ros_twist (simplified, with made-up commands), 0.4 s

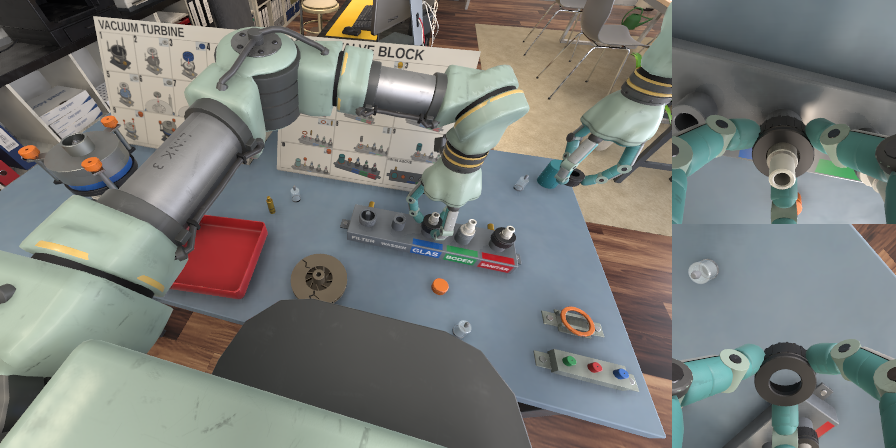R 590 -319 134, -1 0 -100, -98 -20 1, 31, tips 0 -22 146, 20 12 146, -21 13 145. L 466 -85 66, 0 0 -100, 69 -72 0, 32, tips 0 24 147, 21 -13 146, -20 -12 146. Base. Head 14 52. Camera 100 16 487, 59 15 -79, 25 -97 0

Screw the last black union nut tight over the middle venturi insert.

right_twist: {linear: {x: 0.000, y: 0.000, z: 0.000}, angular: {x: 0.00, y: 0.00, z: 0.00}}
right_gripper: {position: 0.016}
right_thumb: {thumb_x: 0.000, thumb_y: 0.000, thumb_z: 0.000}
right_index: {index_x: 0.000, index_y: 0.000, index_z: 0.000}
right_middle: {middle_x: 0.000, middle_y: 0.000, middle_z: 0.000}
left_twist: {linear: {x: 0.002, y: -0.001, z: 0.000}, angular: {x: -0.02, y: 0.00, z: -1.72}}
left_gripper: {position: 0.017}
left_thumb: {thumb_x: 0.000, thumb_y: 0.005, thumb_z: 0.002}
left_index: {index_x: 0.005, index_y: -0.002, index_z: 0.002}
left_middle: {middle_x: -0.005, middle_y: -0.002, middle_z: 0.002}
cmd_vel: {linear: {x: 0.000, y: 0.000}, angular: {z: 0.000}}
head: {pan: 0.00, tilt: 0.00}
